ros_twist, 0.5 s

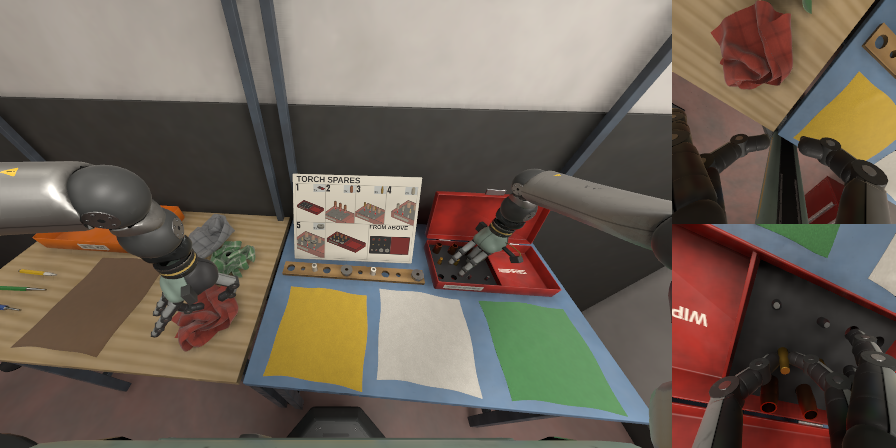R 581 -467 46, -2 7 -100, -36 93 8, 8, tips 0 -14 145, 23 78 145, 0 12 147, -23 78 145. L 362 274 194, 0 1 -100, 44 -90 -1, 28, tips 0 24 129, 23 -102 129, 0 -22 131, -23 -103 129. Base. Head 0 45. Camera 136 -1 671, 70 0 -71, 0 -100 0

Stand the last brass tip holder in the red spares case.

right_twist: {linear: {x: -0.001, y: -0.001, z: -0.006}, angular: {x: 0.00, y: 0.00, z: 0.00}}
right_gripper: {position: 0.000}
right_thumb: {thumb_x: 0.000, thumb_y: 0.000, thumb_z: 0.000}
right_index: {index_x: 0.000, index_y: 0.000, index_z: 0.000}
right_middle: {middle_x: 0.000, middle_y: 0.000, middle_z: 0.000}
right_ring: {ring_x: 0.000, ring_y: 0.000, ring_z: 0.000}
left_twist: {linear: {x: 0.000, y: 0.000, z: 0.000}, angular: {x: 0.00, y: 0.00, z: 0.00}}
left_gripper: {position: 0.028}
left_thumb: {thumb_x: 0.000, thumb_y: 0.000, thumb_z: 0.000}
left_index: {index_x: 0.000, index_y: 0.000, index_z: 0.000}
left_middle: {middle_x: 0.000, middle_y: 0.000, middle_z: 0.000}
left_ring: {ring_x: 0.000, ring_y: 0.000, ring_z: 0.000}
cmd_vel: {linear: {x: 0.000, y: 0.000}, angular: {z: 0.000}}
head: {pan: 0.00, tilt: 0.00}
